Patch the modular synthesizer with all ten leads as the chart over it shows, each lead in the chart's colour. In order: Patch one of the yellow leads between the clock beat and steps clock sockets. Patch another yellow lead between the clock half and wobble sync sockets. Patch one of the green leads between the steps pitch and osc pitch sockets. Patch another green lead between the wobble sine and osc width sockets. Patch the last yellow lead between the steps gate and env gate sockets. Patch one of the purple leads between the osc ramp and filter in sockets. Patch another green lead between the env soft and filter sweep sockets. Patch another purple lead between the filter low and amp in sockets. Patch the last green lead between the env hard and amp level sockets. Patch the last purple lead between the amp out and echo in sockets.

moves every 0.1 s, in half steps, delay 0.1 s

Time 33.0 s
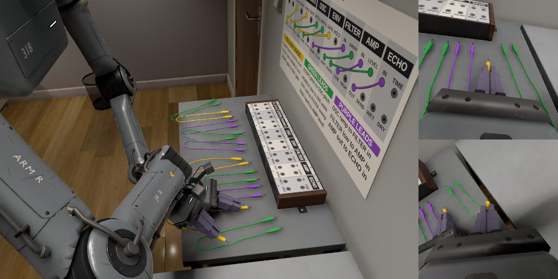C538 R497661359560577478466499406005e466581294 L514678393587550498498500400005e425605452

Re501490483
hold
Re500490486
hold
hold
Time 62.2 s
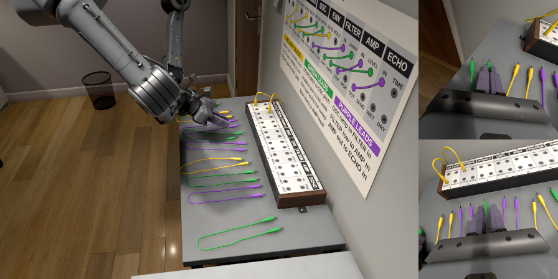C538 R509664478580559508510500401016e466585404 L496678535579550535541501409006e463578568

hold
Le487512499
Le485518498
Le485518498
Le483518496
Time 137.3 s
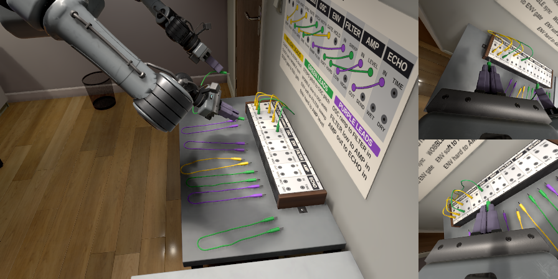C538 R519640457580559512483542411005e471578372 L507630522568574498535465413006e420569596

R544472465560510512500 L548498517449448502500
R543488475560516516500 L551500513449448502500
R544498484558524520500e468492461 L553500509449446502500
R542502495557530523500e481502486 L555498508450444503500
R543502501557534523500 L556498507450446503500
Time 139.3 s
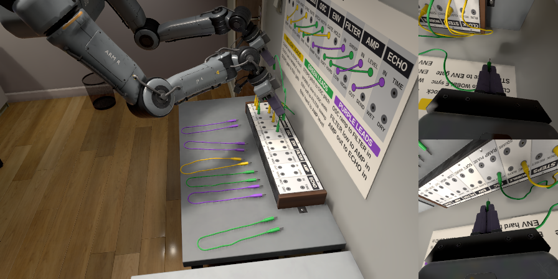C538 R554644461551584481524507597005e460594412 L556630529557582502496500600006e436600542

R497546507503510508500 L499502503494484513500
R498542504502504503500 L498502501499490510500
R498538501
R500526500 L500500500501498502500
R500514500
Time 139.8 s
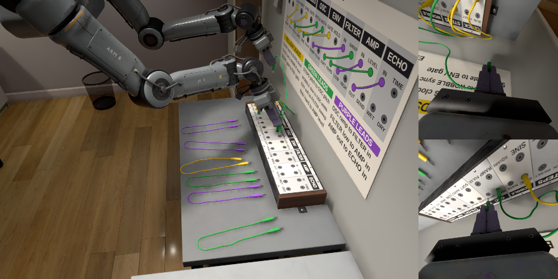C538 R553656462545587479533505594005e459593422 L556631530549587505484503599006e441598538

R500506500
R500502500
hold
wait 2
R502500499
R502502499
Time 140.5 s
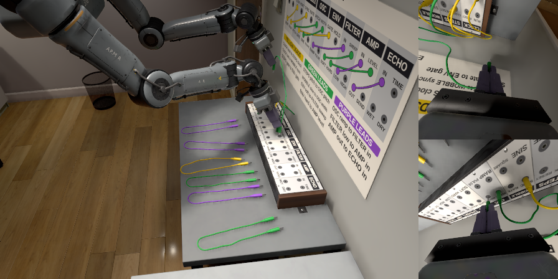C538 R553657462545587480532505595005e459593423 L556631530549587506483503599006e441598538

R502506499
R502508499501502502500
R502508499
R501508502 L500500500
R500508500
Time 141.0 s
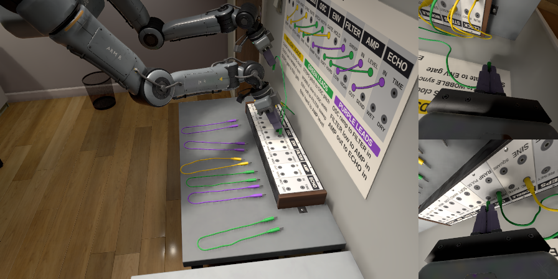C538 R554659462545587480533505594005e459592424 L556631530549587506483503599006e441598538

R500506500
hold
hold
hold
R497508499
R496514498
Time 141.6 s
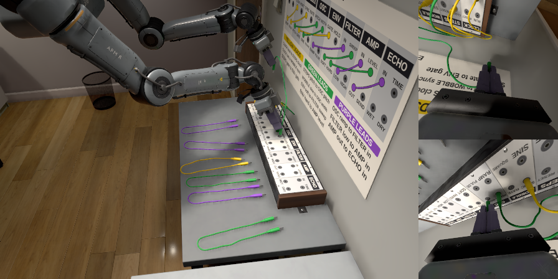C538 R554659462545587480533505594005e459592424 L556631530549587506483503599006e441598538

R495520496
R491524494
R485530491
R481536489
R479540485
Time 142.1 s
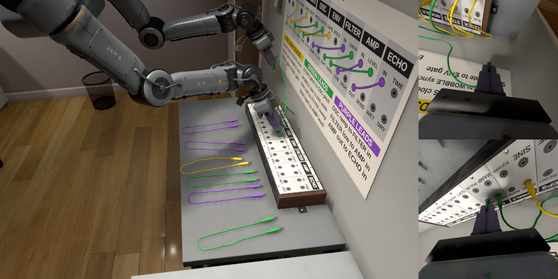C538 R553661462547586480533504594005e458593424 L557631530549587506483503599006e441598538

R480536484
R480534484
R481534486
R485526488
R490516492
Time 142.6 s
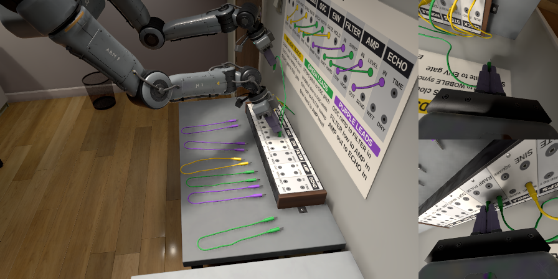C538 R553662462548585481533503594005e457594423 L557631530549587506483503599006e441598538

R497506495
R502498499
R502496499499500503500
hold
hold
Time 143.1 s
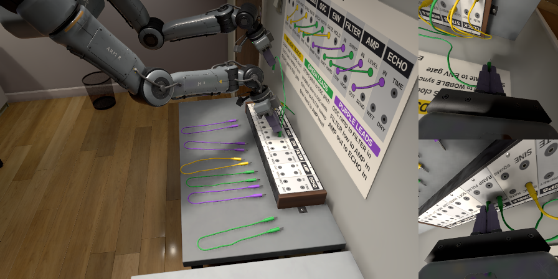C538 R553662462545587480533504594005e458593424 L556631530549587506483503599006e441598538

R502500499499500498511
R502502499
hold
R500502500
R497498502
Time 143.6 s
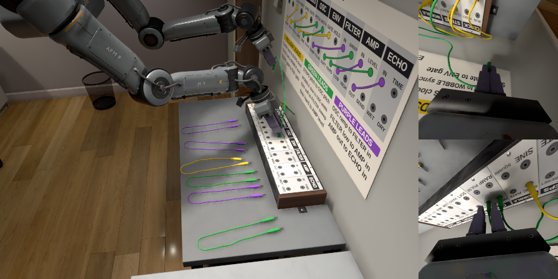C538 R554662462545587480533505594016e459592425 L556631530549587506483503599006e441598538

R493490504
R487474506
R479458508
R476450511
R477448508498498501500 L501500497
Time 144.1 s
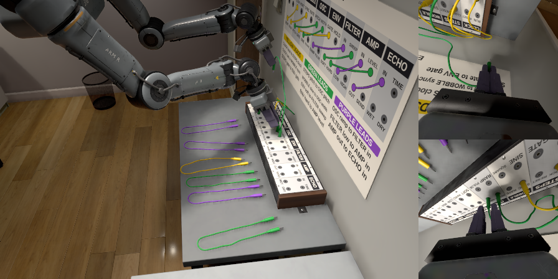C538 R549653464545587480533505594016e457594421 L556631530549587506483503599006e441598538

R484452501494492502500 L501500487500496500500
R489462486490482504500 L503500475498492501500
R491474468482462505500 L506500449498484501500
R489484453471442507500 L508500426500478500500
R483492440462428508500 L507500408500472500500
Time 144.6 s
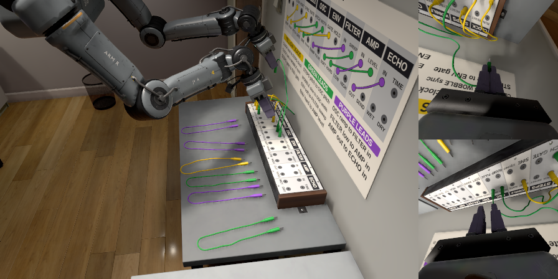C538 R546644460547586481510516598016e459595411 L557631521548587509474504597006e443597537

R477498434455416507500 L509500399499468498500
R473500432451410505500 L509500395499468498500
R470498431449410502500 L504500395498468501500
R469498432448410500500 L493500407498472501500
R470498434447410498500 L475500423500478500500
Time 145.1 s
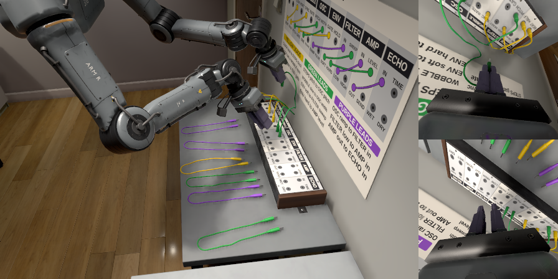C538 R538643439559579487434557549016e450594376 L559631491543587524445504583006e459587526

R467498440444412498500e494444386 L453504449500486500500
R466498446442412494500e514422392 L440508469500492500500
R467498459441414493500 L440522484
R462500474440416491500 L444538491
R463500486440418488500 L463556498
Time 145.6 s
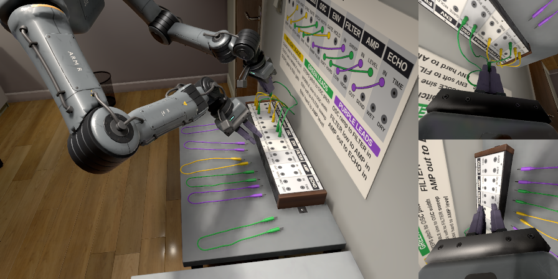C538 R528642427570571499437562453016e455573349 L544636482541587527439504579006e454591527

R462502493439420487500 L481568500
R464508499435422484500 L494572499
R465518501437426483500 L497570499
R469530500443436484500 L500556500
R478538500450446485500 L500540500
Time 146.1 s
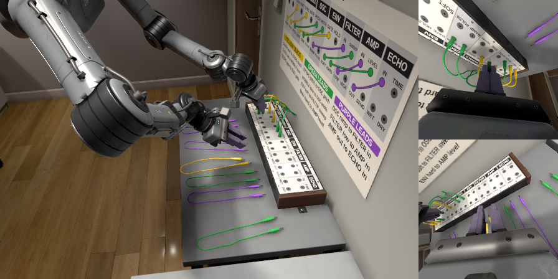C538 R518646426576564513499521402016e463563347 L541654482541587527439504579006e450593524

R487538501462462489500 L500522500
R491532501477476493500 L500508500
R496520500489488498500
R499510498
hold
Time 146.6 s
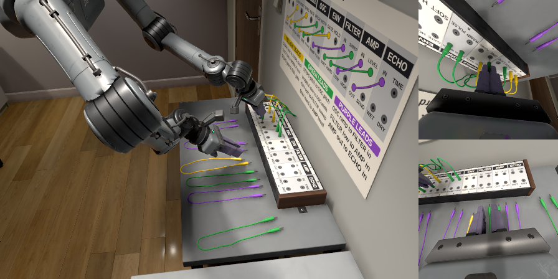C538 R516653426577562516520500402016e465565350 L541657482541587527439504579006e450594523

R500500500500500500500
R500500500
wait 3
L500502500
L500506500500502500500
L500508500
L498510501
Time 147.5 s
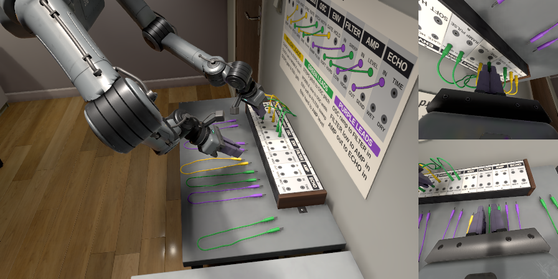C538 R516653426577562516520500402016e465565350 L541658482541587527440504580006e450594523

L500510500
L500508500
hold
hold
L500508500
L498512501
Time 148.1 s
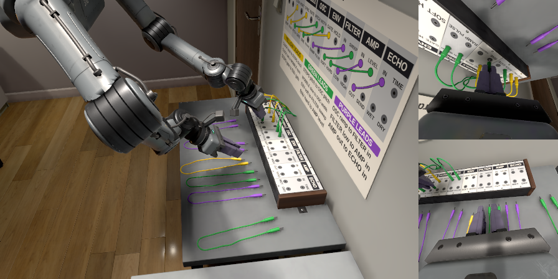C538 R516653426577562516520500402016e465565350 L541660482541587527440504580005e450594522

L497516502
L493520504499500503500
L490526506
L485530510
L484532512
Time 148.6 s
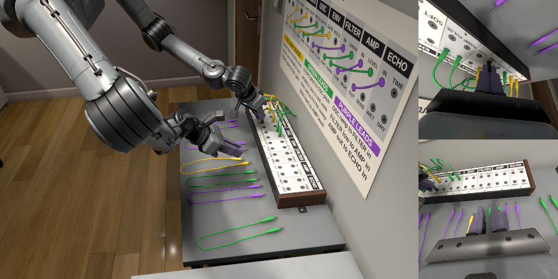C538 R517653426577562516520500402016e465565350 L541662483542587527440505580005e449594522

L484532512500500504500
hold
L484530512
L488524510
L493516507
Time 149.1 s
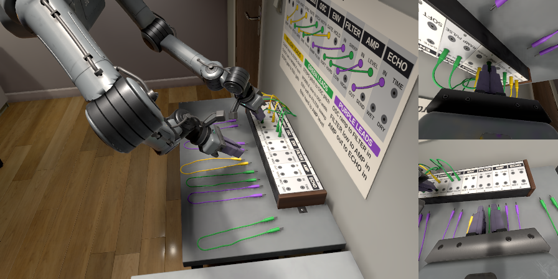C538 R517653426577562516520500402016e465565350 L541662482544586526440506580006e448595523

L497506502
L500500500
L502498499
hold
hold
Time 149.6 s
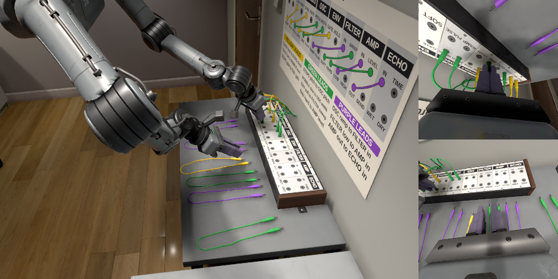C538 R516653426577562516520500402016e465565350 L541662482540587527440504580005e449594521

hold
L502500499500500500511
L502502499
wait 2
L497498499
L493490497
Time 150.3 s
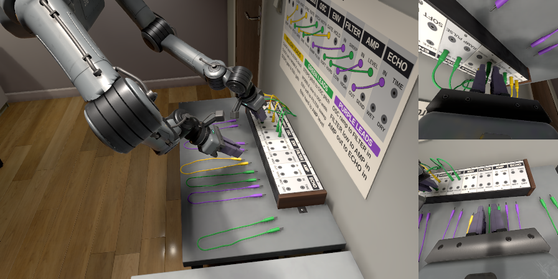C538 R516653426577562516520500402016e465565350 L541662482540587527440504580016e450594521

L488474493
L481456489
L476442489500506500500
L477434493500510500500
L486434500500516500500
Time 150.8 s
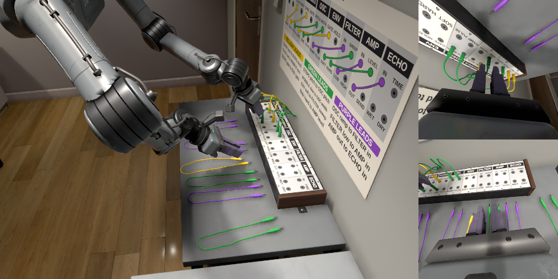C538 R516653426577562516521500402016e465565350 L537652480541587526441504581016e449595526

L494438506500520500500
L499448513500522500500
L499456513500522500500
L499468510501516502500
L500480504500510500500
